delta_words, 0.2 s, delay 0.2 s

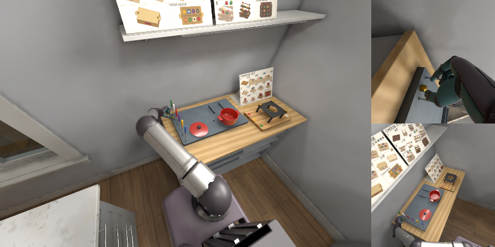R -134 767 753, 62 76 18, -25 -2 97, 12, tips 15 28 124, 15 65 125, 6 44 74, -10 40 66, -22 39 59. Base. Camera 832, 0 76 65, 100 0 0

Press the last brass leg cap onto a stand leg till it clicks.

R right 8 down 9 away 2t500500500i500500500m500500500r500500499l500500500 B500500500
